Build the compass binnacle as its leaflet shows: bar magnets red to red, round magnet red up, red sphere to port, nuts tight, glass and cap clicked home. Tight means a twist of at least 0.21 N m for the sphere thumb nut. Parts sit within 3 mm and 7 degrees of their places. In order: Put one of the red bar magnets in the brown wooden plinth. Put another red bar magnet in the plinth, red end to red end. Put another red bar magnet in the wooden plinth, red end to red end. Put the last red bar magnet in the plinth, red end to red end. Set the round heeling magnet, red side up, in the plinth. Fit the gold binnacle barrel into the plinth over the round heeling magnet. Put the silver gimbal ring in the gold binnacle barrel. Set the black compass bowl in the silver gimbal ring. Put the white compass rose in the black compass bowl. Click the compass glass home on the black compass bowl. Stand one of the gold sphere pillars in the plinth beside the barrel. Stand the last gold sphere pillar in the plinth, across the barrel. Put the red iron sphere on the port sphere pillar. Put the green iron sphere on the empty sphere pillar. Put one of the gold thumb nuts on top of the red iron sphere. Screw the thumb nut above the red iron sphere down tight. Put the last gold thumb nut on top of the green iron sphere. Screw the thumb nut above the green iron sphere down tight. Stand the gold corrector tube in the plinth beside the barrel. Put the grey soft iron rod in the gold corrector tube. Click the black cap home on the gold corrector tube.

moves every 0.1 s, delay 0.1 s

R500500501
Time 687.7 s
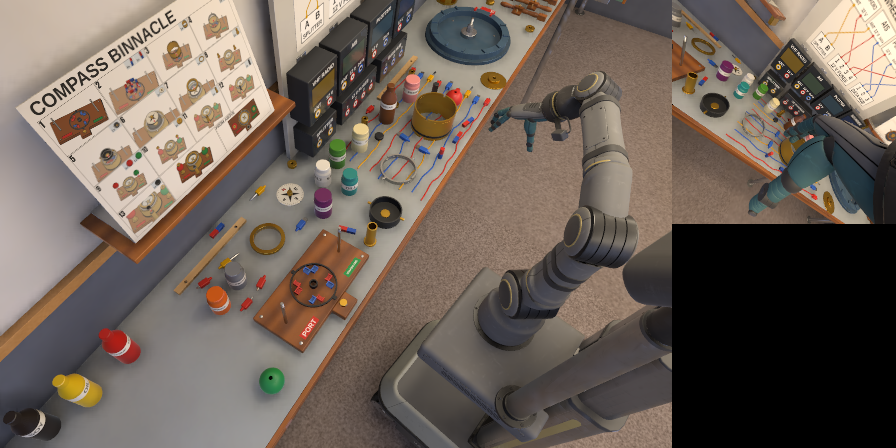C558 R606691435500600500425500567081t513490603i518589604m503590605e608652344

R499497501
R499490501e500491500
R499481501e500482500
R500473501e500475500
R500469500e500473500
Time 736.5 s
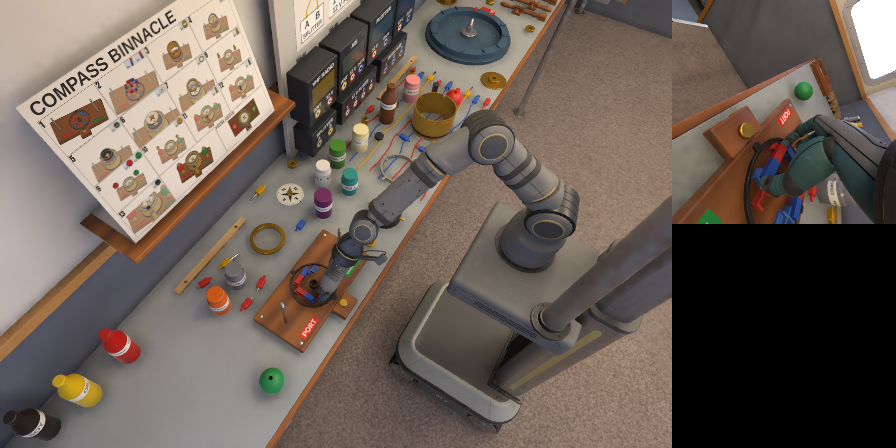C558 R498755366479597513446500416030t513510604i513567605m505538553e576661406

R498500503491500486500e491511500
R497501503491500486500
R497501503492500488500
R498502503494500492500
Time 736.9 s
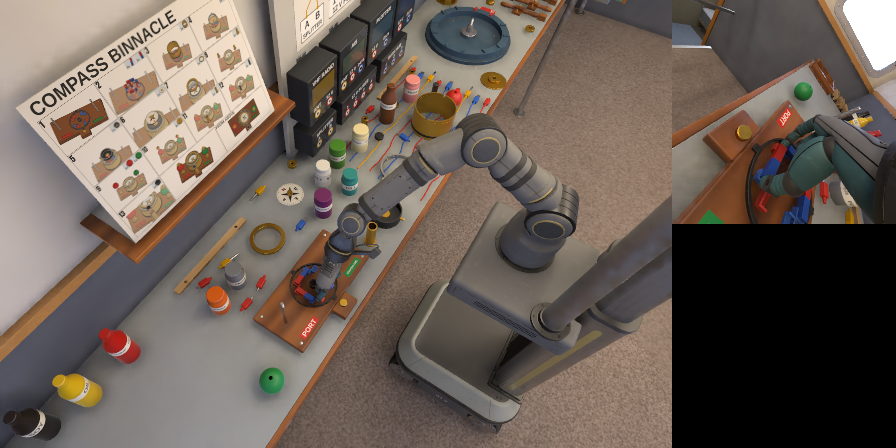C558 R497756366493600504446500416030t513510604i513567605m505538553e574664406

R499501502496500495500
hold
hold
hold
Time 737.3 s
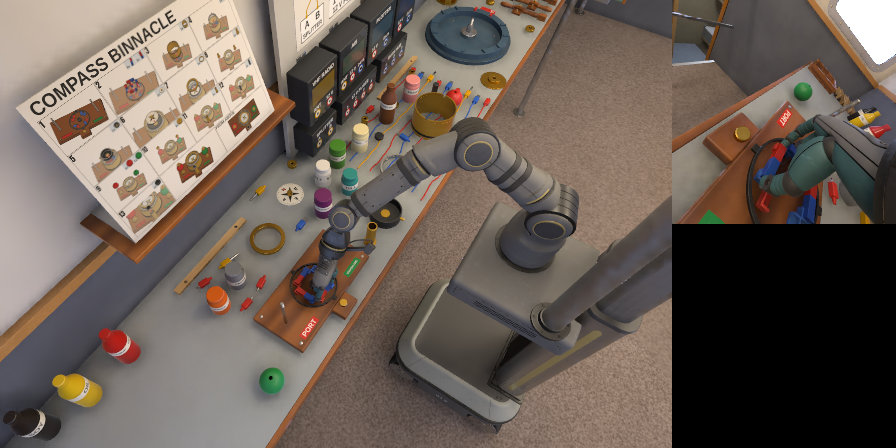C558 R497756366501600499446500416030t513510604i513567605m505538553e572667407

hold
Rt500510499i500491499
Rt500501500i500499500
Rt500499500i500501500
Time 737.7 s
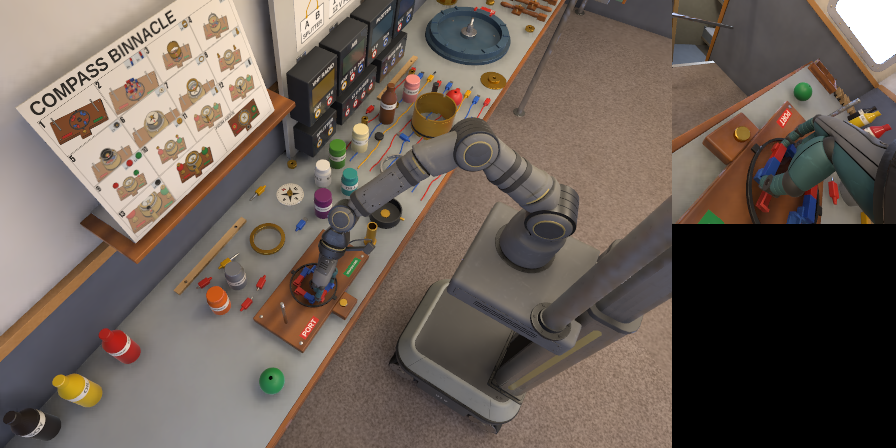C558 R497756366501600499446500416030t513510604i513568605m505538553e572667407

Rt500498500i500501500
Rt500498500i500502500
Rt500497500i500502500
Rt500495500i500506500m500499503
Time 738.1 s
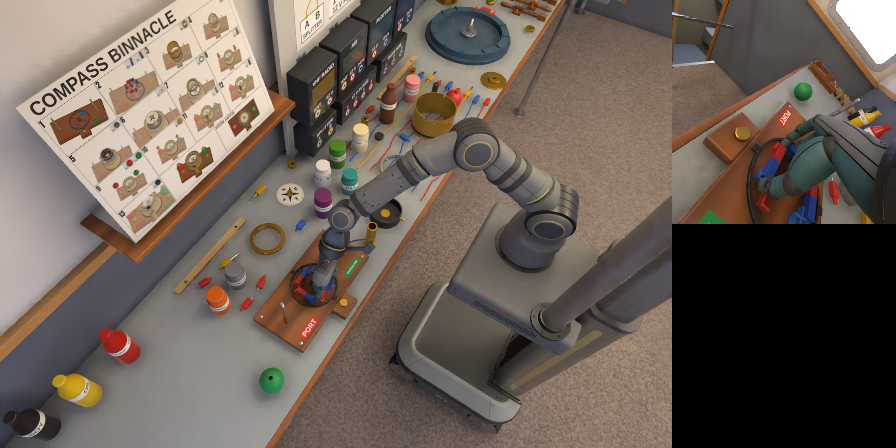C558 R497756366501600499446500416034t513508604i513570605m505538553e572667407

Rt500495500i500506500m500499506
Rt500497500i500503500m500499507
Rt499500500m500500506
Rm500500504
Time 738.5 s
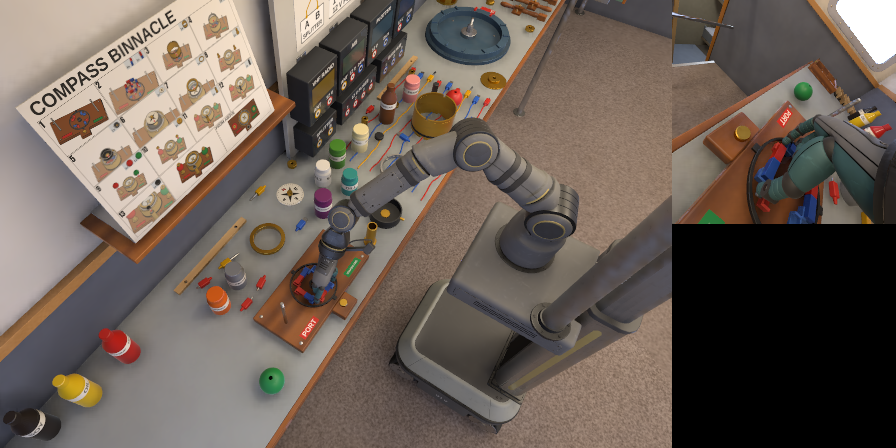C558 R497756366501600499446500416040t513503604i513575605m505536559e572667407

hold
R500497501
R500491501m500500501
R500489501
R501491501
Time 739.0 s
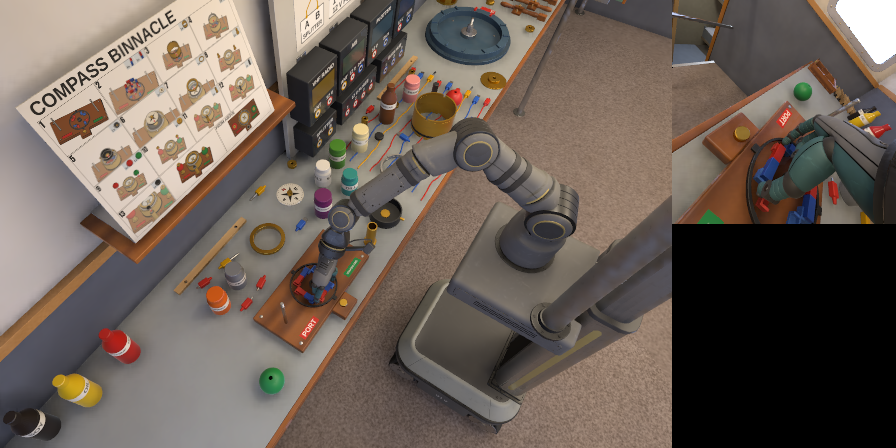C558 R497756366501600499446500416039t512504604i513575605m505536562e572666407

R501495500
hold
hold
R500499501
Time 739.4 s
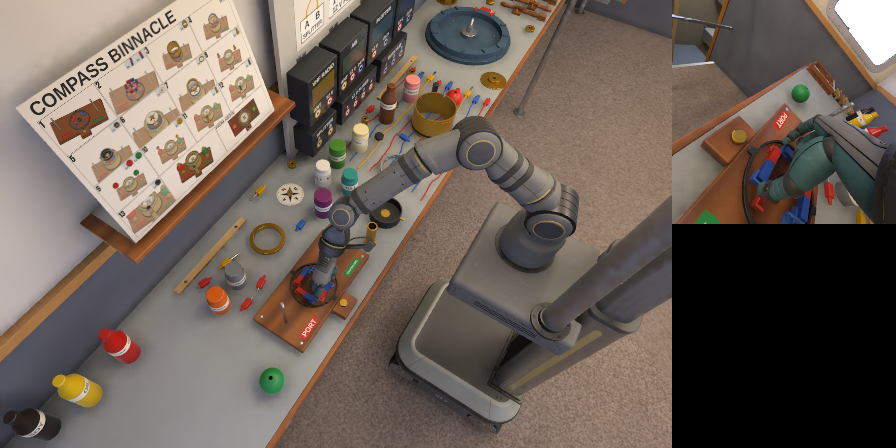C558 R497753366501600499446500416039t512504604i513575605m505536562e573665406

hold
Rt500499501i500502501m500500503
Rt500495501i502506501m499503517
Rt501490500i505511500m499517534
Rt501488498i505511498m500545538
Rt500490498i505508498m501546525
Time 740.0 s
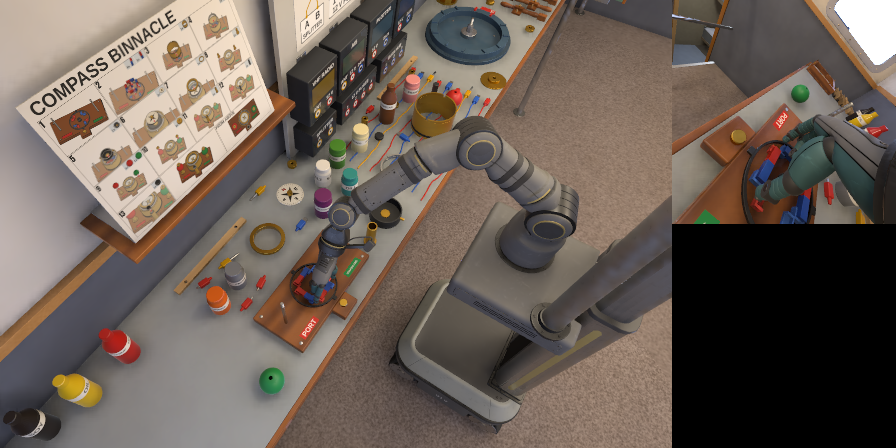C558 R497753366501600499446500416048t512499605i515582606m504539580e573665406

Rt500494499m501536510
Ri502503499m501518501
hold
hold
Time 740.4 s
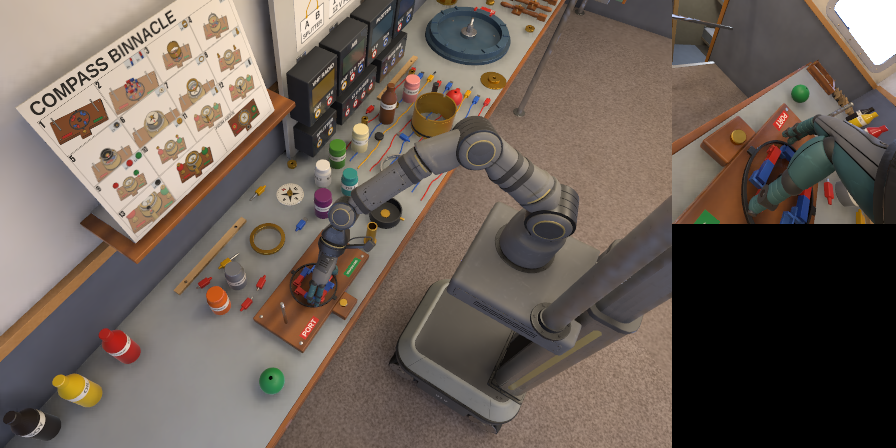C558 R497753366501600499446500416081t513489603i520587605m505586606e573665406

R504490505t500502501i500498501m500498500
R508481510499501499500t500508501i500492500m500492499
R517473520499503497500t500511501i500489500m500489499
R526472530498504495500t500512501i500490500m500488500
